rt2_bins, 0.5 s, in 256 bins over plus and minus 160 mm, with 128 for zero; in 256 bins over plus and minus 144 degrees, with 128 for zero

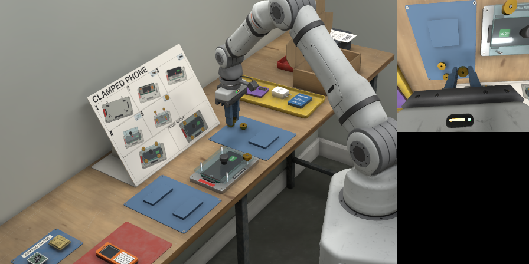R 508 -400 82, 0 1 -100, 36 93 1, 25. Base. Camera 68 1346 1175, 26 -81 -53, -96 -26 -7

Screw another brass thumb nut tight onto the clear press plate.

0 139 170 133 128 128 171 220 128 128 128
